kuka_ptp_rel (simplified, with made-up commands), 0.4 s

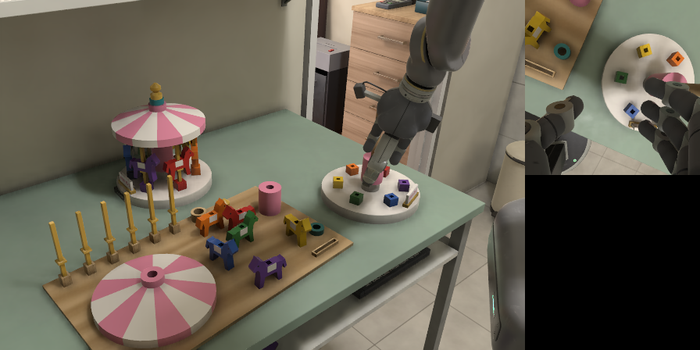R joints 20 20 -38 135 55 26 -23, 354 -349 152, 29 -17 -94, -10 -98 14, 71, tips 0 -48 176, 30 46 178, 0 46 178, -30 47 178. Torso joints 830. Base. Camera 273 569 635, 29 -82 -50, -94 -34 1

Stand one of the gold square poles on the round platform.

PTP_REL {A1 -18.34, A2 -0.39, A3 -3.03, A4 -4.57, A5 -18.74, A6 0.56, A7 14.20}
GRIP(70.8)
